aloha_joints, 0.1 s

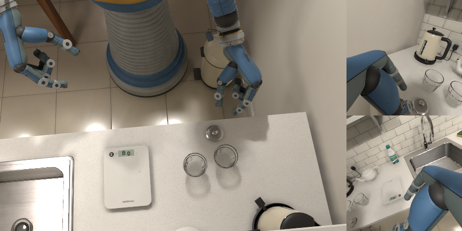R joints 152 45 24 128 66 22 -39, 638 -174 290, 15 73 -66, 87 -41 -26, 52, tips 27 21 198, 26 128 200, 11 70 120, -18 65 107. L joints 128 -11 -16 120 -2 42 81, 747 353 101, 56 -37 -74, -56 -83 0, 19, tips 27 -42 198, 28 -103 200, 11 -70 120, -18 -65 107. Torso joints 341. Camera 1098 146 1126, -31 0 -95, 9 100 -2
[2.236, -0.187, -0.282, 2.094, -0.043, 0.740, 1.413, 0.12, 0.027, -0.042, 0.198, 0.028, -0.103, 0.200, 0.011, -0.070, 0.120, -0.018, -0.065, 0.107, 2.653, 0.780, 0.427, 2.238, 1.144, 0.387, -0.686, 0.34, 0.027, 0.021, 0.198, 0.026, 0.128, 0.200, 0.011, 0.070, 0.120, -0.018, 0.065, 0.107, 0.341]

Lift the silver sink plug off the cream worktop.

[2.237, -0.187, -0.282, 2.094, -0.043, 0.737, 1.413, 0.09, 0.027, -0.045, 0.198, 0.028, -0.102, 0.200, 0.011, -0.070, 0.121, -0.018, -0.064, 0.107, 2.652, 0.779, 0.427, 2.237, 1.145, 0.386, -0.687, 0.34, 0.026, 0.022, 0.198, 0.026, 0.128, 0.200, 0.011, 0.070, 0.120, -0.018, 0.065, 0.107, 0.341]
